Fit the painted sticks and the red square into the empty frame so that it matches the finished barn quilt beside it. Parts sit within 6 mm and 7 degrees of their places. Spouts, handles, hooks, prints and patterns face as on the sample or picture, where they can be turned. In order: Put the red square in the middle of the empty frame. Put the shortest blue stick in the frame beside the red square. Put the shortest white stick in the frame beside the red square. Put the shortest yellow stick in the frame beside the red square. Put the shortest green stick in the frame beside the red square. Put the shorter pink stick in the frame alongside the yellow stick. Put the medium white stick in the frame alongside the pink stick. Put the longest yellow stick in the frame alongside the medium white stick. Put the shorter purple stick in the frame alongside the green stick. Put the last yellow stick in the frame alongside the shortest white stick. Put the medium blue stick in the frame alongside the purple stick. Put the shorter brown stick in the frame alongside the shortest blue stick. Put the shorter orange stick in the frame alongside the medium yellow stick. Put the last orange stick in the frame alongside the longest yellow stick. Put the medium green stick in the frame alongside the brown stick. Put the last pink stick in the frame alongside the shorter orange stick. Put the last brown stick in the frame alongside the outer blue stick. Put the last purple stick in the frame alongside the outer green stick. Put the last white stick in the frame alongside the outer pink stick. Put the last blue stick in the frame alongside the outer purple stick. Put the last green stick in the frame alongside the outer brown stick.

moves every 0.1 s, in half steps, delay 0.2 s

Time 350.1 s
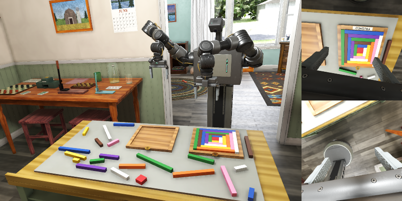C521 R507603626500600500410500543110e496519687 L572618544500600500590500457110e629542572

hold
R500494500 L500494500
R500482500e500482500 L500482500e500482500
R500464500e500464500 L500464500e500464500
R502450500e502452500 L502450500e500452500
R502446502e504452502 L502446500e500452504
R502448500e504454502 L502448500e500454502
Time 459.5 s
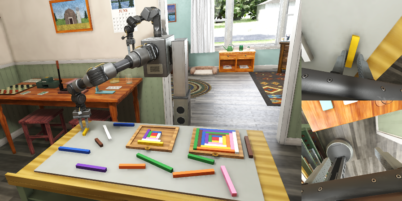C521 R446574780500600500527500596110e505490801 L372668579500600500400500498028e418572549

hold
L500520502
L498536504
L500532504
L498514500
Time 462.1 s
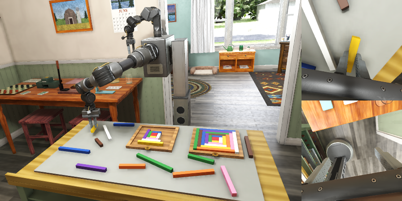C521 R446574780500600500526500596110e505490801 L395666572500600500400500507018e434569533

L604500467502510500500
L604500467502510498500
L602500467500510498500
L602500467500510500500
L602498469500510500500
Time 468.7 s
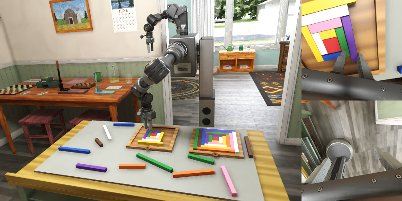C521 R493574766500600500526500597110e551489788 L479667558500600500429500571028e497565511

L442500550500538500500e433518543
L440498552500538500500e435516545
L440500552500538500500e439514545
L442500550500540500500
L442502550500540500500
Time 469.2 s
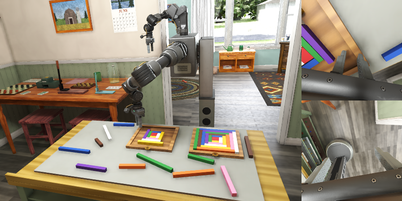C521 R493574766500600500526500597110e551489788 L464667571500600500458500591028e481570521

L440506550500538500500
L440512552500538502500
L440510552500540502500
L442504550500540500500
L449500545500534500500
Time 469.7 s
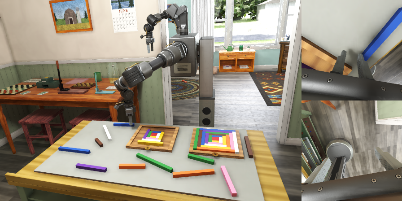C521 R493574766500600500526500597110e551489788 L449669584500600500492500600028e467573534

L456498537500528500500
L469498527500520500500
L478498518500514502500
L489500509500508502500
hold
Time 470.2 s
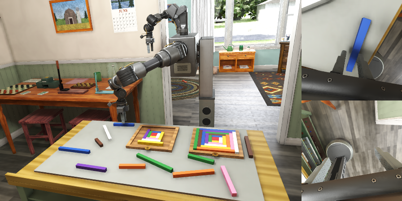C521 R493574766500600500526500597110e551489788 L438669593501600500517500598028e460574544

hold
hold
L500500504
L499502508
L499518508
L500532504
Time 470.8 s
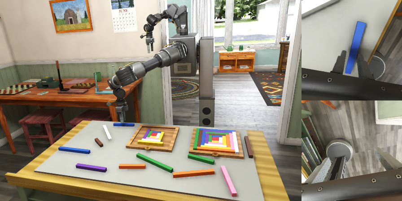C521 R493574766500600500526500597110e551489788 L437669595500600500520500598028e459574545

L502530500
hold
hold
L500500500
L500500500500500500483
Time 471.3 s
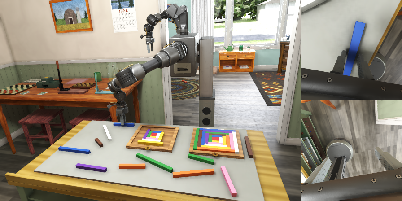C521 R493574766500600500526500597110e551489788 L437674595500600500520500598028e459577546

hold
hold
hold
hold
hold
L500488500
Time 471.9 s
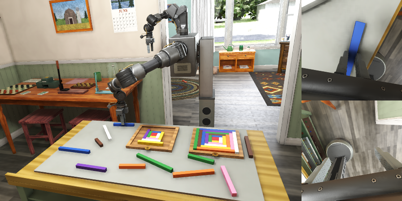C521 R493574766500600500526500597110e551489788 L437674595500600500520500598018e459577546

L500470500500500500490e497474494
L500460498500502500500e497472494
L505464494500506500500
L511476489500512498500
L516484482500520500500
L521490472500528500500
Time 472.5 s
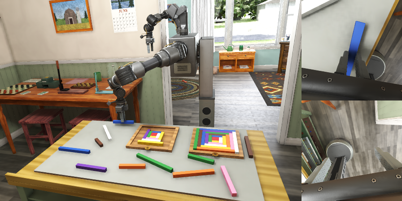C521 R493574766500600500526500597110e551489788 L437667595500600500522500597018e459572544

L528492467500534500500
L530492465500538498500
L532496463500540500500
L530498463500538500500
L532500463500538500500
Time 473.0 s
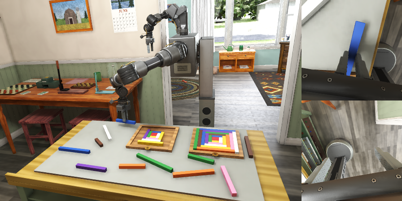C521 R493574766500600500526500597110e551489788 L443664587500600500548500588018e465570536

L530500463500538498500
L530500463500538500500
L530500465500538500500
L532500465500538500500
L530500463500538500500
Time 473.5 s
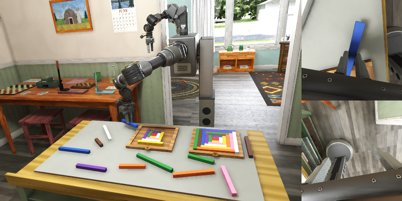C521 R493574766500600500526500597110e551490788 L451664578500600500575500566018e473569527

L530500463500538500500
L530500463500540500500
L532500463500540498500
L532500463500538498500
L530500463500538500500
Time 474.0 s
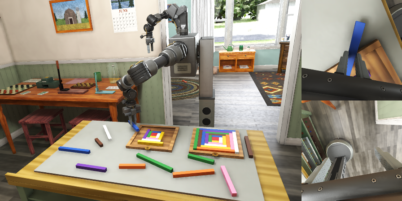C521 R493574766500600500526500597110e551490788 L459664569500600500593500537018e483567519

L530500465500538500500
L530500463500538500500
L530498463500538500500
L530498463500540500500
L530500467500538500500
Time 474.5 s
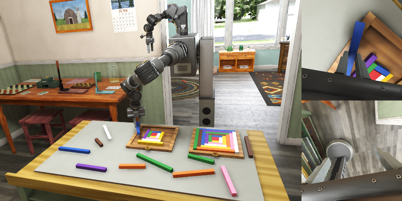C521 R493574766500600500526500597110e551490788 L467664559500600500600500504018e493564513

L525500471500532500500
L519502476500524500500
L514508483500516500500
L507510491500510500500
L504506496
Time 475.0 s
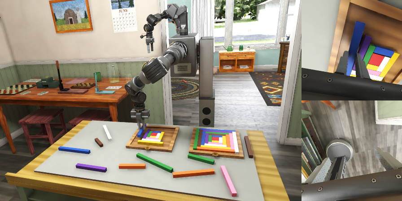C521 R493574766500600500526500597110e551489788 L473665552500600500597500476018e501562509

hold
hold
hold
L500512500
L502522498
L504524496
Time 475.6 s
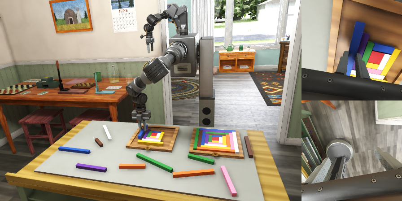C521 R493574766500600500526500597110e551489788 L474666551500600500596500473018e501562509

L504516496
L502510496
L502506498500498500510
hold
L500500500
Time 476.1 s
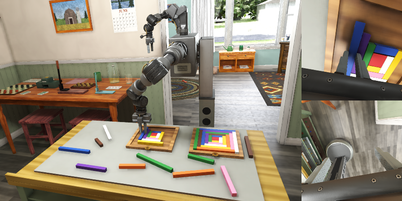C521 R493574766500600500526500597110e551489788 L475671550500600500596500473018e500563509

hold
L500496498
L496484498
L490474499500496500500
L468478496500490500500
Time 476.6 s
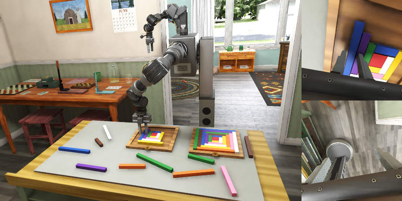C521 R493574766500600500526500597110e551489788 L475670550500600500597500474028e501563509

L446492494500482500500
L423500489500472500500
L407502486500466500500e451506523
L397500484500464500500
L397500484500464500500
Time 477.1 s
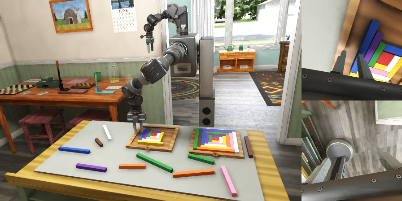C521 R493574766500600500526500597110e551490788 L462667548500600500599500489028e495563512

L399506485500464500500
L397512486500464502500
L397510486498464502500
L397506484498462500500
L399500485500464500500
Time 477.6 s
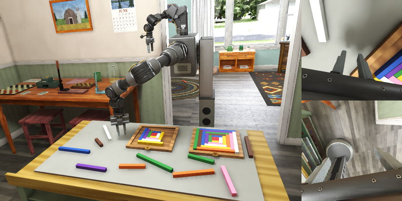C521 R493574766500600500526500597110e551490788 L436669544500600501598500522028e480567522

L399500485500464502500
L409498486498468502500
L423498489498472502500
L445498492498480502500
L464498494500488500500
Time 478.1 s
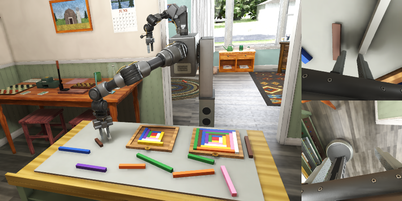C521 R493574766500600500526500597110e551490788 L411669541500600501587499550028e464571538

L482498496500494500500
hold
hold
hold
L496518498
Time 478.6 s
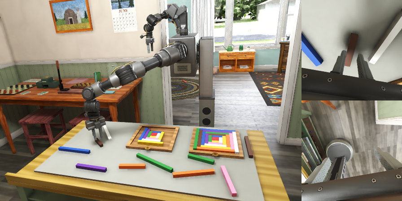C521 R493574766500600500526500597110e551490788 L405669540500600501582499557028e460573544

L494534499
L496532502
hold
L500502500
hold
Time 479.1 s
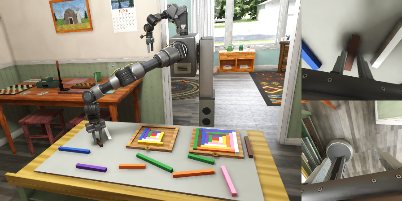C521 R492574766500600500526500597110e551490788 L404674540500600500582499557028e458576547

L500500500500500502483
hold
hold
hold
L500488500
